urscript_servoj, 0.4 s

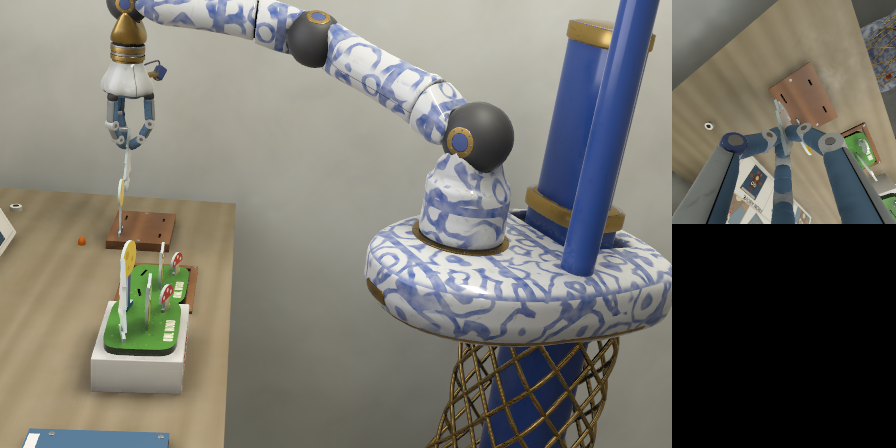R joints -116 -72 -106 45 -67 92 -120, 522 -425 168, 0 -1 -100, -15 99 -1, 0, tips 0 -7 144, 9 4 146, -5 1 145. Torso joints 535. Camera 815 1052 622, -42 -83 -36, -91 41 11
servoj([-2.0276, -1.2507, -1.8506, 0.7788, -1.1617, 1.6093, -2.0926])
rq_move(255)
set_thumb([0.000, -0.007, 0.144])
set_index([0.009, 0.004, 0.146])
set_middle([-0.005, 0.001, 0.145])
set_torso([0.535])

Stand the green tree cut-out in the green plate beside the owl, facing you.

servoj([-2.0164, -1.0950, -1.8400, 0.9619, -1.0442, 1.6435, -1.2899])
rq_move(188)
set_thumb([0.000, 0.018, 0.125])
set_index([-0.027, -0.015, 0.113])
set_middle([0.027, -0.016, 0.112])
